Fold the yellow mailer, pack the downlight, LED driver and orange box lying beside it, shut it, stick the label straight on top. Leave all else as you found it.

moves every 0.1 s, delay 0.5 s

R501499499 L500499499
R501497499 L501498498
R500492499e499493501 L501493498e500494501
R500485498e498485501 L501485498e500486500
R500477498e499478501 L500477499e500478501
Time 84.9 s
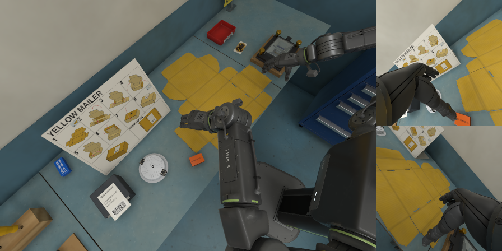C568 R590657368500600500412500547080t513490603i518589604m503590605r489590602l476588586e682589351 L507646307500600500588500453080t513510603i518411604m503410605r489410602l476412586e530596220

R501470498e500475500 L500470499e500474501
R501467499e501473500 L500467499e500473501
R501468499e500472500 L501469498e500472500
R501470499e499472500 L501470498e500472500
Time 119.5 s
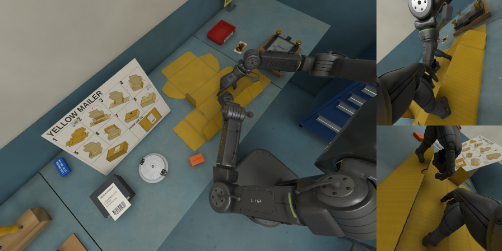C568 R546699376499600500408499460060t512489602i512587604m505537563r492534555l482532550e639650373 L543690352500599517503517401028t514489591i513433591m505463562r492466556l483467550e530659248

L525483473t502502501
L515491484t503502501
hold
hold
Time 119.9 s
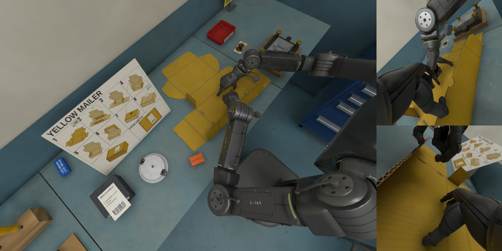C568 R546699376499600500408499460060t513489602i513587604m505537563r492534555l482532550e639650374 L547682347499599517503517402027t510487590i513433591m505463562r492466556l483467550e529658246

hold
hold
Ri503488503
hold
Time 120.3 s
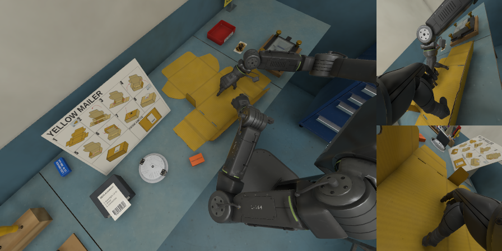C568 R546699376499600500408499460060t513489602i513587604m505537563r492534555l482532550e639650374 L555676339499598517503517402028t512489591i513433591m505463562r492466556l483467550e529658242

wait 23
L484498484504503500500t500502500i500498500
L469496468508507500500t500507506i500492507
L457494454511509500500t500511511i500487513
L455495451512509501500t500514513i500484512
L458503455511508501500t500515507i500487505
L464516462510507500500
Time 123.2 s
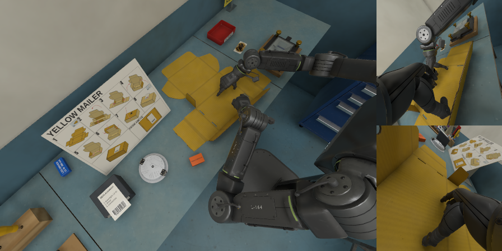C568 R546699376499600500408499460060t513489602i513587604m505537563r492534555l482532550e639650374 L555676339500598517503517402029t513489591i513432591m505463562r492466556l483467550e529658241

L475532475507505500500t499505499
L485541488
L486529501
L482510510
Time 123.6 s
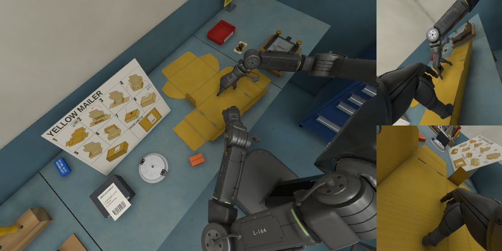C568 R546699376499600500408499460060t513489602i513587604m505537563r492534555l482532550e639650374 L541675325501596529493529405051t513503604i513415605m505463562r492466556l483467550e522646221

L478493521499502500500
L480487529498506500500
L487487537496511500500
L497488541495517500500
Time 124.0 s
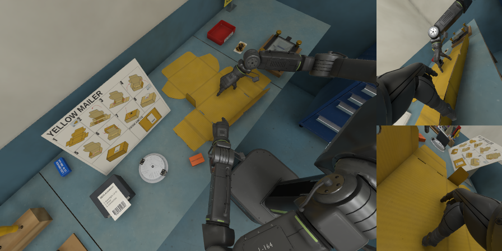C568 R546699376499600500408499460060t513489602i513587604m505537563r492534555l482532550e639650374 L533685317503593536488536408060t513510603i513411604m505463562r492466556l483467550e520633208

L509491543495520500500
L519494541495522500500
L530498534495522501500
L537500527496521501500
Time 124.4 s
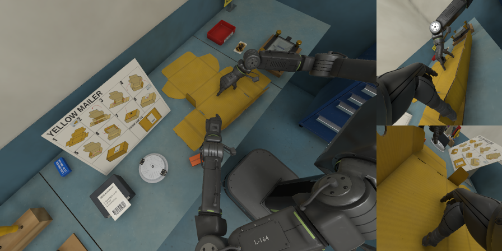C568 R546699376499600500408499460060t513489602i513587604m505537563r492534555l482532550e639650374 L526684324504594535484535408061t513511603i513411604m505463562r492466556l483467550e517633214

L542504518496520501500
L543508510496519501500t501498501
L541511503497518501500
L538514497497516501500
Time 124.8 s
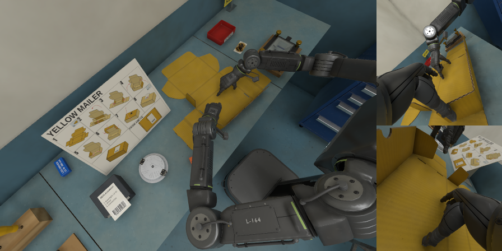C568 R546699376499600500408499460060t513489602i513587604m505537563r492534555l482532550e639650374 L529681337511595527464530412062t512512603i513411604m505463562r492466556l483467550e512635230

L532514494
L525514493499505500500t501498501
L518511493500502500500
L513509494
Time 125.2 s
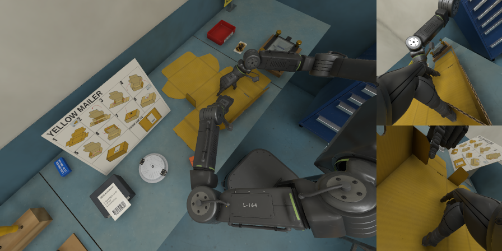C568 R546699376499600500408499460060t513489602i513587604m505537563r492534555l482532550e639650374 L543683343515597520443525421062t512512603i513411604m505463562r492466556l483467550e512639243

hold
L503503499
L494496504t502498501e497495503
L485488508500499499500
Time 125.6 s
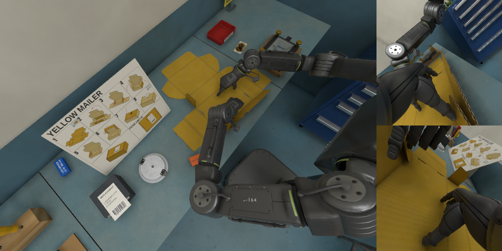C568 R546699376499600500408499460060t513489602i513587604m505537563r492534555l482532550e639650374 L553687341517597516435523428060t512510603i513411604m505463562r492466556l483467550e514642247

L474474510500495499500
L468462510501491499500
L471458506502490500500t500501500
L477460503502491500500t499501500
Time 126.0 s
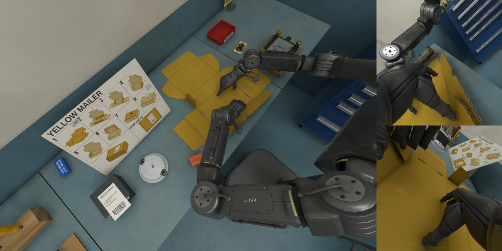C568 R546699376499600500408499460060t513489602i513587604m505537563r492534555l482532550e639650374 L556689340517597516434523429061t512511603i513411604m505463562r492466556l483467550e515643247

L482464500502492500500
L484468499502493500500
L489478499
hold
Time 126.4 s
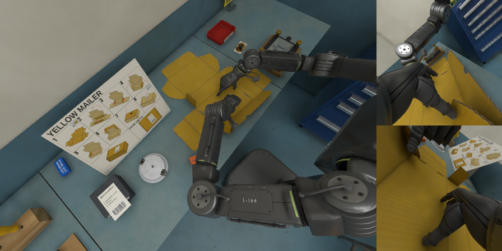C568 R546699376499600500408499460060t513489602i513587604m505537563r492534555l482532550e639650373 L547680343517597517439524425059t514509604i513411604m505463562r492466556l483467550e512639247

hold
L500499500
hold
hold
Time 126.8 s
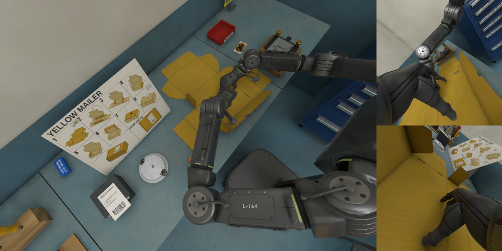C568 R546699376499600500408499460060t513489602i513587604m505537563r492534555l482532550e639650373 L541668343515597521446526420060t513510603i513411604m505463562r492466556l483467550e509633244

hold
hold
hold
hold
